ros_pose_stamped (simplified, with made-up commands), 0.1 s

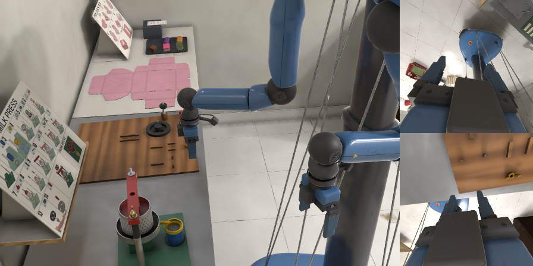R 320 -400 83, 0 0 -100, -30 -96 0, 49. L 220 218 244, 0 0 -100, 0 -100 0, 94. Base. Camera 790 912 1115, -30 -77 -57, -92 39 -5
right_pose: {position: {x: 0.3197, y: -0.3996, z: 0.0834}, orientation: {x: 0.989, y: -0.149, z: 0.002, w: 0.002}}
right_gripper: {position: 0.0492}
left_pose: {position: {x: 0.2202, y: 0.2185, z: 0.2441}, orientation: {x: 1.000, y: 0.000, z: -0.001, w: 0.002}}
left_gripper: {position: 0.0940}
base: {forward: 0.0000, left: 0.0000, turn_left: 0.000}

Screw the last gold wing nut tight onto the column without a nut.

right_pose: {position: {x: 0.3192, y: -0.4019, z: 0.0822}, orientation: {x: 0.989, y: -0.150, z: 0.002, w: 0.000}}
left_pose: {position: {x: 0.2196, y: 0.2156, z: 0.2450}, orientation: {x: 1.000, y: 0.000, z: 0.000, w: 0.000}}
base: {forward: -0.0043, left: -0.0257, turn_left: -0.003}
